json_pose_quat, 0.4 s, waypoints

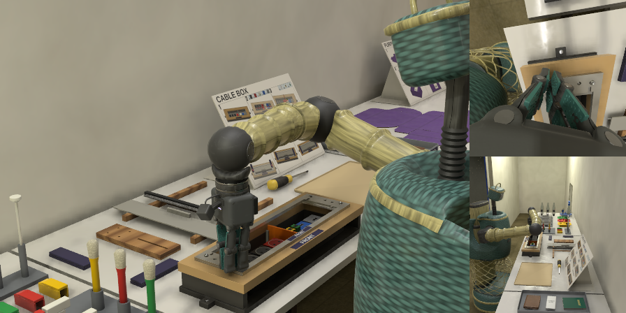R 366 240 94, 0 0 -100, 99 -15 0, 7. Base. Camera -621 964 698, 77 -57 -30, -60 -80 -2
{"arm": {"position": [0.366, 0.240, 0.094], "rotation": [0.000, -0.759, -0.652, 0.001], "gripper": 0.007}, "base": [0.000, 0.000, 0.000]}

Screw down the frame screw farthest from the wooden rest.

{"arm": {"position": [0.372, 0.235, 0.094], "rotation": [-0.001, -0.945, -0.327, 0.001], "gripper": 0.000}, "base": [0.000, 0.000, -0.001]}
